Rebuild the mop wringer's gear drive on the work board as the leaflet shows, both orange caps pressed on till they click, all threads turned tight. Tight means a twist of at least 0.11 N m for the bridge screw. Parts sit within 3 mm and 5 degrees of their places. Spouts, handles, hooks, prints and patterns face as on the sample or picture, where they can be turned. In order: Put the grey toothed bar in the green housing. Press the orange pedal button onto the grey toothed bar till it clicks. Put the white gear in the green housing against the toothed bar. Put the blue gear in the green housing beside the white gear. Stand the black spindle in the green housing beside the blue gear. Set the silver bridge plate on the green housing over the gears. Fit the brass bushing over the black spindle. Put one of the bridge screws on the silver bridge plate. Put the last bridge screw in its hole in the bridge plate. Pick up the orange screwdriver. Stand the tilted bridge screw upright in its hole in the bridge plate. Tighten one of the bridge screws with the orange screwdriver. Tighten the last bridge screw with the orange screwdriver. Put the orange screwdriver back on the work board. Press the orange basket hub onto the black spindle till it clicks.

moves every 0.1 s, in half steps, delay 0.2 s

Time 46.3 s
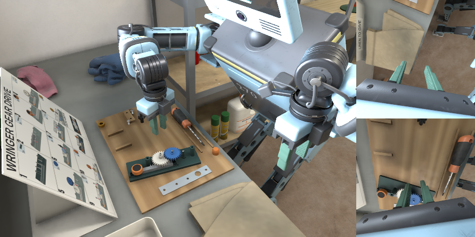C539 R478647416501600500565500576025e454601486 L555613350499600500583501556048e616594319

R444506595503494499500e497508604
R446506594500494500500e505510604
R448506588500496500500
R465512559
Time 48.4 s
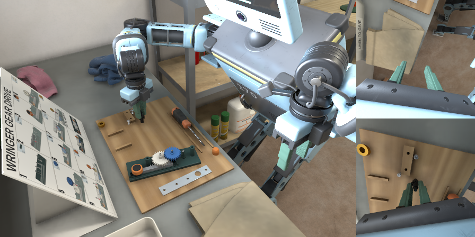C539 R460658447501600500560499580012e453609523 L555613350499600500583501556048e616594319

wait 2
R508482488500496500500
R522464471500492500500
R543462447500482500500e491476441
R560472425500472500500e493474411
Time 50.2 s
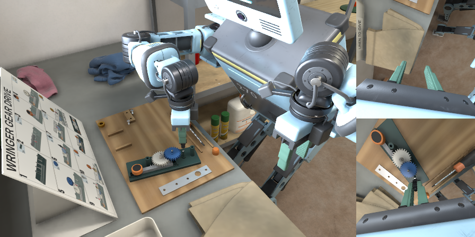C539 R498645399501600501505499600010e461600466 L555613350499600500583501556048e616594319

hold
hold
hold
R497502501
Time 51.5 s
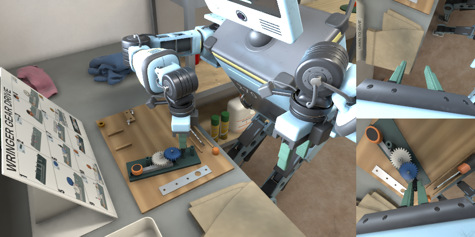C539 R498649399501600501505499600010e461603466 L555613350499600500583501556048e616594319

R500502500
R500514500
R498526499e498504503
R498520499e498504503
R500506500
R500502500499500502500
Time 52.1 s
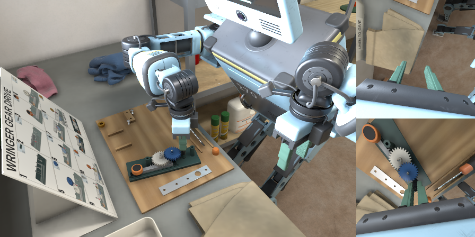C539 R498652399501600501505499600010e461604466 L555613350499600500583501556048e616594319

hold
hold
R500502500
R500506500
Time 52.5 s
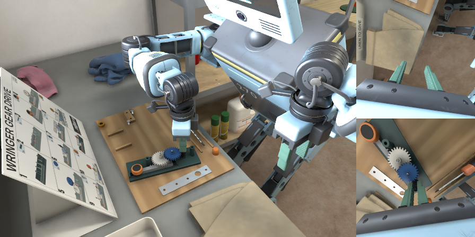C539 R498653399501600500505500600010e461604466 L555613350499600500583501556048e616594319

hold
R500502500500500500510
R500500500500500500507
hold
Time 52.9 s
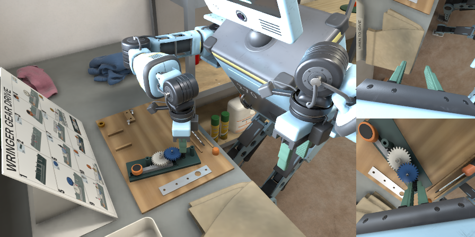C539 R498654399501600500505500600010e461605466 L555613350499600500583501556048e616594319

hold
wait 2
R500478500
R499456497500498500500
R502450482500488500500
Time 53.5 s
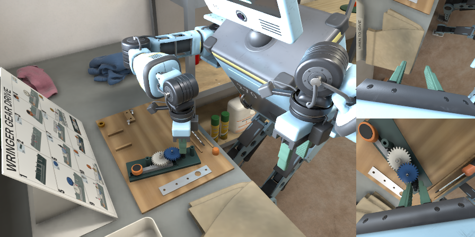C539 R498653399501600501505499600017e461605466 L555613350499600500583501556048e616594319

R505462465500474500526
R504502445500456500500
R504544430500444500500
R504566426500442500500e535532444
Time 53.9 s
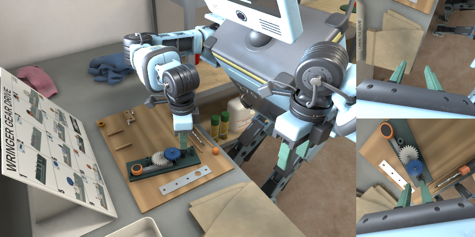C539 R498645394501600500491500600030e463600463 L555613350499600500583501556048e616594319

R505566431500446500500e535528451
R503550456497466501500
R501532484497488501500
R499514497
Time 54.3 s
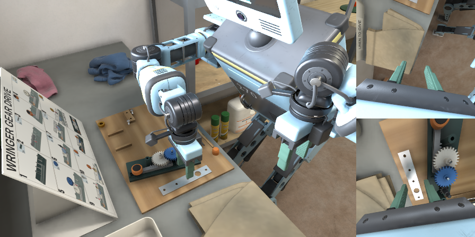C539 R499658379501600501453499588043e470606452 L555613350499600500583501556048e616594319

R500504500500500500500
hold
R500500500
hold
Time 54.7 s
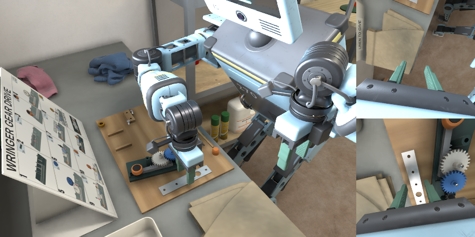C539 R499660379501600500451500587043e471609450 L555613350499600500583501556048e616594319

hold
R500510500
R500522500
R500524500
R498520499
R500512500
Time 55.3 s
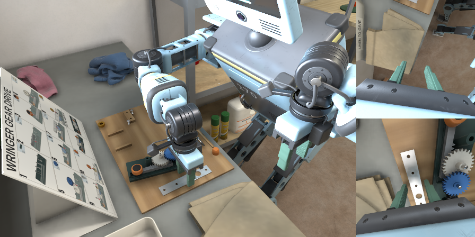C539 R499663379501600500451500587043e471610450 L555613350499600500583501556048e616595319

hold
R500500500
R500500500500500500460
R500500500500500500460
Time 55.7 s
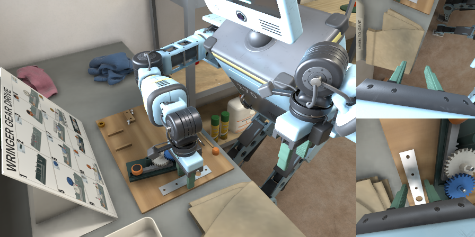C539 R499665379501600500451500587043e471611450 L555613350499600500583501556048e616595319

R500500500500500500460
hold
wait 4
R498478503
R494454508
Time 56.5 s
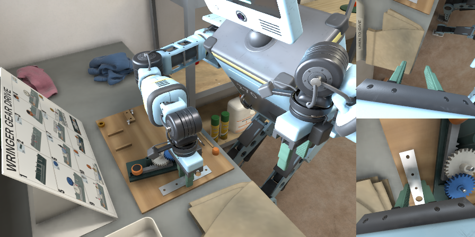C539 R499665378501600500451500587030e471611450 L555613350499600500583501556048e616595319

R484436523500508500500
R475428541500516500500e474456538
R465428556500520500500
R462438564500522500500
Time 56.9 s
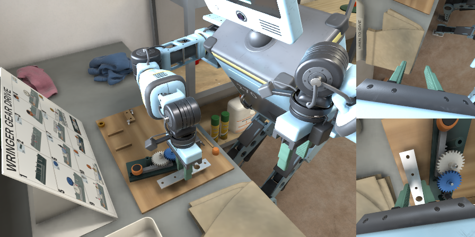C539 R498657381501600500453500588030e470608452 L555613350499600500583501556048e616595319

R464466558501520498500
R470490545503516499500
R483510525
R497518508500502500500
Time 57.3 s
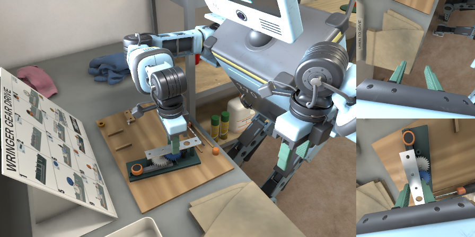C539 R490644393501600499467501595030e462601464 L555613350499600500583501556048e616594319

R500514500
hold
hold
hold
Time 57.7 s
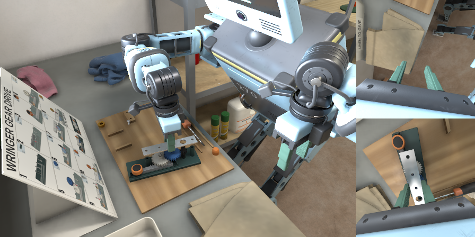C539 R488647396501600500471500596030e460603467 L555613350499600500583501556048e616594319

hold
R501506498
R501512498500502500500
R500522500
R500526500
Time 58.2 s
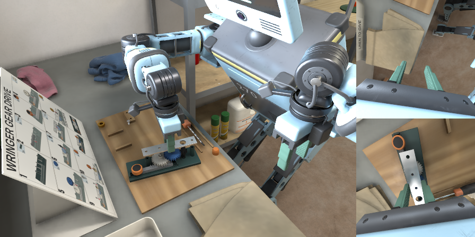C539 R488648396501600500471500596030e460603467 L555613350499600500583501556048e616594319

R500522500
R498514499
R498510499
R500508500
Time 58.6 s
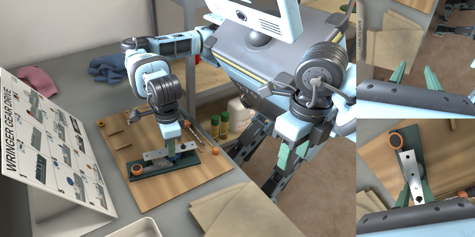C539 R488652396501600500472500596030e460606467 L555613350499600500583501556048e616594319

R500506500
hold
hold
R500502500500500500510
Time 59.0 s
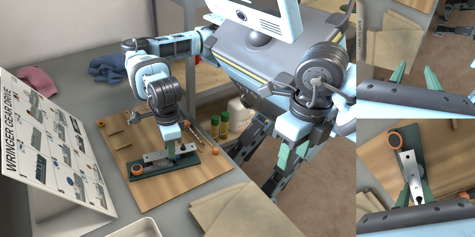C539 R488654396501600500472500596030e460607468 L555613350499600500583501556048e616594319

R500502500500500500506
hold
hold
hold
hold
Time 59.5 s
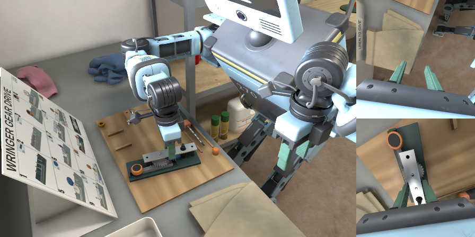C539 R488654396501600500472500596036e460607468 L555613350499600500583501556048e616594319

R495478504e499480504
R486458510
R459462528500510500500
R434482547500520500503
R419498559500524500500
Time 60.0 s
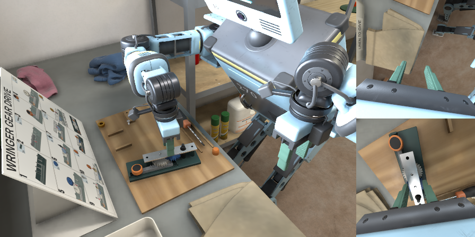C539 R487650397501600500472500596036e460603469 L555613350499600500583501556048e616594319

R415510561500524500500
R415514561500524500500e480506573
R415514561500524500500e484504574
R418512561500524500500e489504567
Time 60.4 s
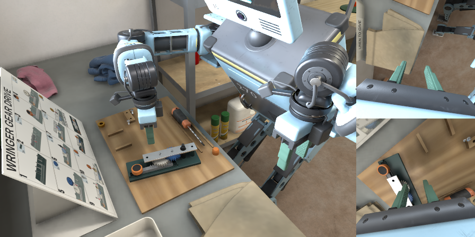C539 R471648408501600500487500599039e454605483 L555613350499600500583501556048e616594319

R417514560500524500500
R417514560502522501500
R415514561502522501500
R415514561500524500500
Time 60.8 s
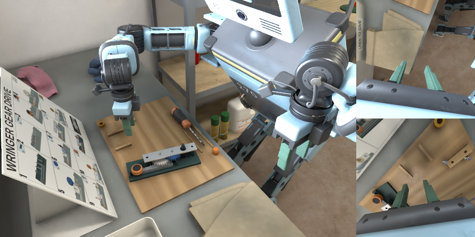C539 R453651421501600500506500600039e451606498 L555613350499600500583501556048e616594319

R417514560500524500500
R417516560500524500500e503502543
R424516555500522500500
R451518537502514501500
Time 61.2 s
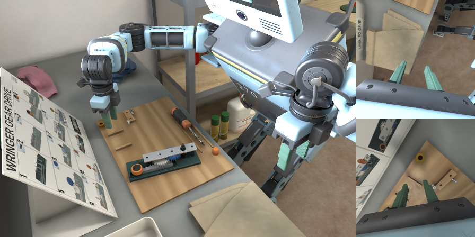C539 R434655435501600500523500597039e451609509 L555613350499600500583501556048e616594319

R480518515
R496512502
hold
hold
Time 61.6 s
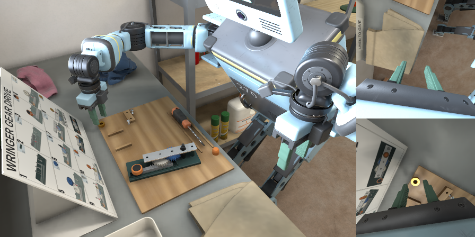C539 R423658443501600501533499594039e451610514 L555613350499600500583501556048e616594319

hold
hold
R501510498
R501522498
R500526500
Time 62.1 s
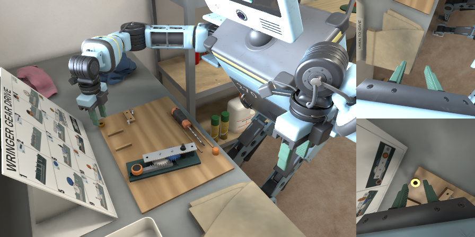C539 R423659443501600501533499594039e451610514 L555613350499600500583501556048e616594319

R500520500
R500512500
hold
hold
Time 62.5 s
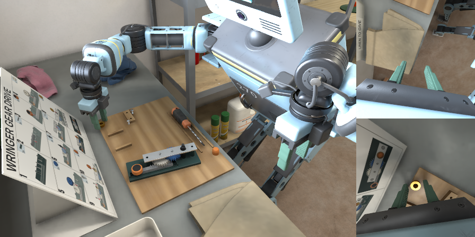C539 R424664443501600501533499594039e451612514 L555613350499600500583501556048e616594319

R500500500500500500494
hold
hold
R500500500500500500494
hold
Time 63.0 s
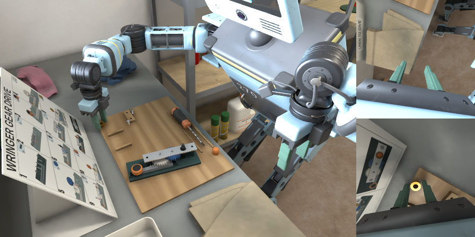C539 R424664443501600501533499594033e451612514 L555613350499600500583501556048e616594319

R500500500500500500494
hold
R500500500500500500494
hold
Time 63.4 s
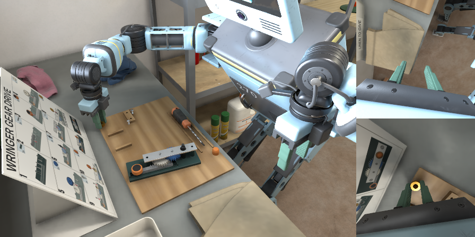C539 R424664443501600501533499594023e451612514 L555613350499600500583501556048e616594319

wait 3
R512482493
R524464485
R550462469500498500500
R575470456500496500500e499482480
R586476452500496500500
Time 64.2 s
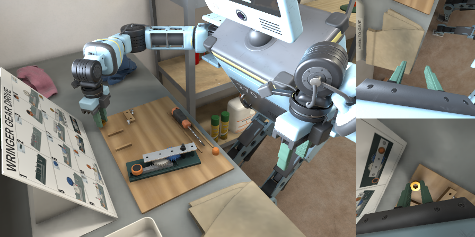C539 R426660441500600500533499594023e451611513 L555613350499600500583501556048e616594319

R587478450
R585478449498496499500
R585478449
R587478450500496500500e503482449
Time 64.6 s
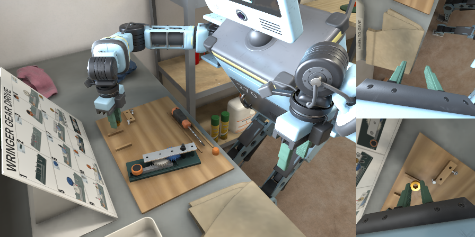C539 R443655431500600500531500595023e451608507 L555613350499600500583501556048e616594319

R587480450501496498500e506480441
R587480450501496498500e508486438
R587480450e511486437
R585478449500496500500e516480434
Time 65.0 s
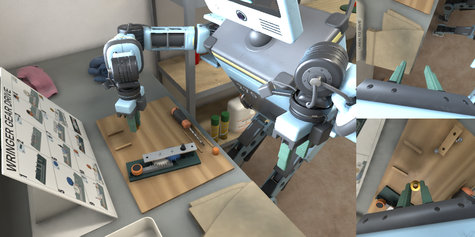C539 R459651422500600500528500596023e452605496 L555613350499600500583501556048e616594319

R585478449
R585480449500496500500
R583482452
R576490455498498499500
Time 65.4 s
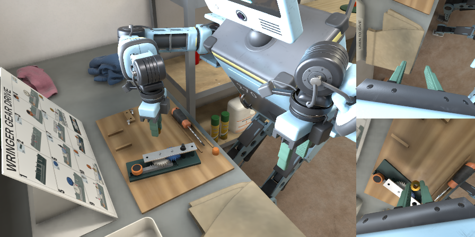C539 R480645409500600501525499597023e455601481 L555612350499600500583501556048e616594319

R563504463498498499500
R536514479
R513518492500498500500
R500512500e500500500
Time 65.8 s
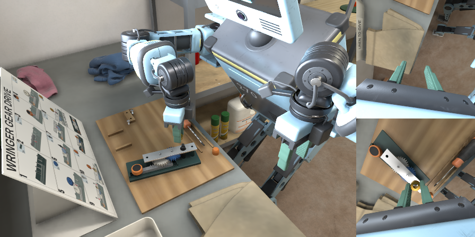C539 R496643400501600500524500597023e461600467 L555613350499600500583501556048e616594319

R499506502
hold
R500500500
hold
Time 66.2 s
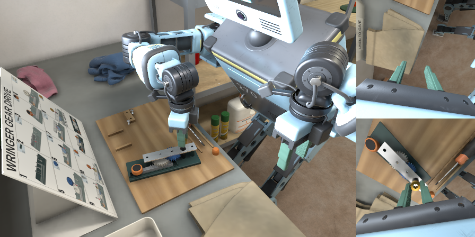C539 R498646399501600500523500597023e461600466 L555613350499600500583501556048e616594319

hold
R500506500
R500512500
R500516500
R498516499
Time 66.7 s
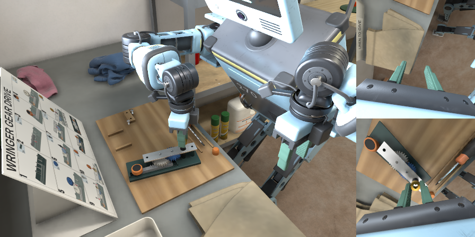C539 R498647399501600500523500597023e461600466 L555613350499600500583501556048e616594319

R498516499
R500514500
R500516500
R500516500
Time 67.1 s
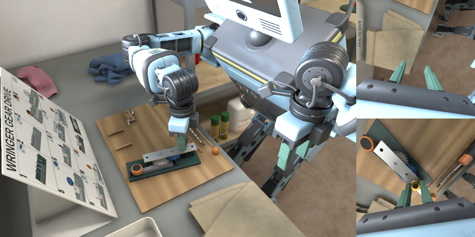C539 R498650399501600500523499597023e461602466 L555613350499600500583501556048e616594319

hold
hold
R500506500500522500500
R500504500500546500500
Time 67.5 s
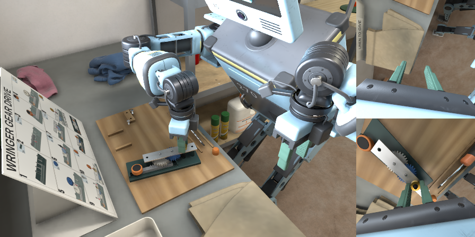C539 R498652399501600500523500597023e461604466 L555613350499600500583501556048e616594319

R500504500500556500500e500494500
R500504500500554500500
R500502500500536500500
hold
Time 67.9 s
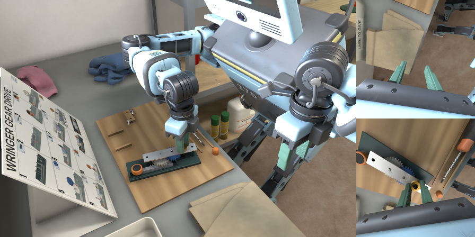C539 R498652399501600500551500586023e461603466 L555613350499600500583501556048e616595319

hold
R500510500500502500490
R500518500
R500526500
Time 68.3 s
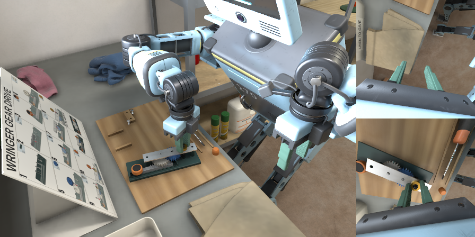C539 R498652399501600500560500580023e461603466 L555613350499600500583501556048e616595319

R500532500
R499532502
hold
hold
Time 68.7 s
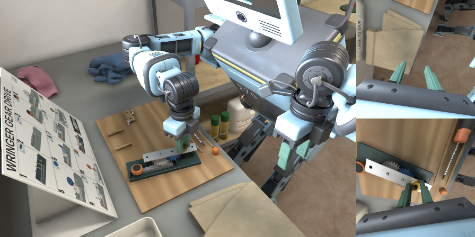C539 R498653399500600500561500580023e461603466 L555612350499600500583501556048e616595319

R497536501
R497540501
R497542501
hold
hold
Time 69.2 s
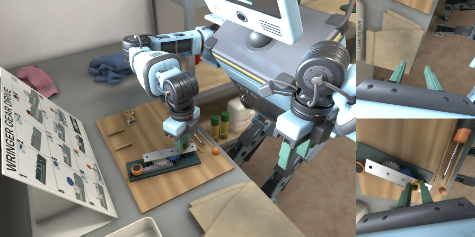C539 R498653399501600500561500580022e461604466 L555612350499600500583501556048e616595319

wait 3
R499526502
R499512502
R499506502
R499500502500500500510
R499500502500500500508
hold
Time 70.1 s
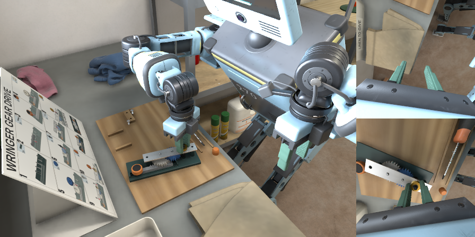C539 R498653399501600500561499580022e461604466 L555613350499600500583501556048e616595319

hold
hold
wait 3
R495478504e500478507
R489460512500496500500e496472517
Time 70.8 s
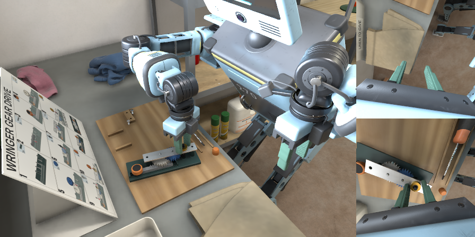C539 R498653399501600500561499580030e461604467 L555612350499600500583501556048e616595319

R470462538500484500500
R449482565502472501493
R438494579500468500500
R434508583500468500500
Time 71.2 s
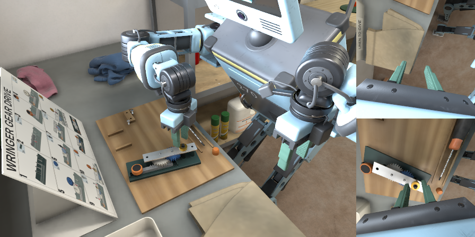C539 R495647403501600500556499583030e459600471 L555613350499600500583501556048e616594319

R435512582500468500500e475514601
R435512582501468498500e482512601
R435512582503468499500e489512599
R435512582502468501500
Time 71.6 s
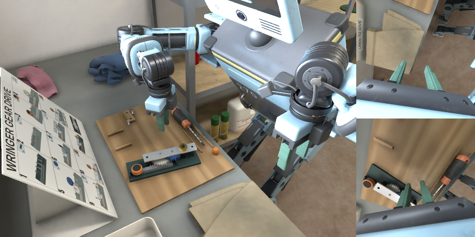C539 R481647420501600500535500594023e453603491 L555612350499600500583501556048e616594319

R435510582500466500500
R434512583500466500500
R433512582500468500500
R436512580502468501500e518508587
